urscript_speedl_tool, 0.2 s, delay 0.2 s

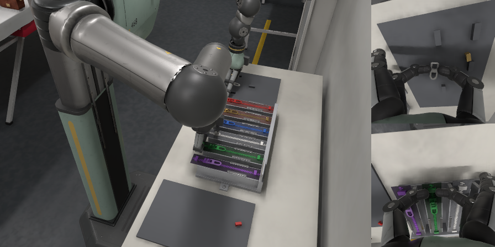R 50 712 689, 1 100 3, 32 -4 95, 11, tips 0 -17 129, 23 91 138, 0 12 130, -23 91 138. L 182 743 1053, -3 100 -2, 53 3 85, 10, tips 0 17 129, 23 -93 137, 0 -11 130, -23 -93 137. Base. Camera 761, 0 67 74, 100 0 0

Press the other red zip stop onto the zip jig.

speedl(in_tool([-0.002, -0.008, -0.067, -0.01, -0.04, 0.04]), a=5) # right
rq_move(202) # right
set_thumb([0.000, -0.017, 0.000]) # right
set_index([0.000, 0.027, -0.021]) # right
set_middle([0.000, 0.021, 0.000]) # right
set_ring([0.000, 0.032, -0.021]) # right
speedl(in_tool([-0.042, -0.130, -0.155, 0.01, -0.02, -0.08]), a=5) # left
rq_move(255) # left
set_thumb([0.000, 0.000, 0.000]) # left
set_index([0.000, 0.005, 0.003]) # left
set_middle([0.000, 0.000, 0.000]) # left
set_ring([0.000, 0.000, 0.000]) # left
set_base([0.000, 0.000, 0.00])
